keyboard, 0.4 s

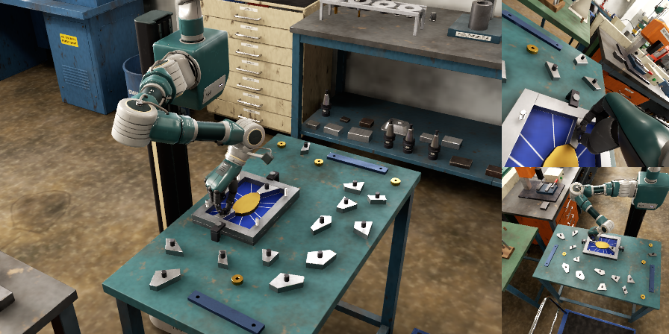R -98 948 1285, -1 100 -2, -76 -2 -65, 2, tips 15 35 124, 16 58 126, 7 45 63, -10 43 56, -22 42 51. Base. Camera 993, -1 53 85, 100 3 0

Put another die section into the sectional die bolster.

> r17 s2 z3 thumb 0 -11 3 index -1 10 3
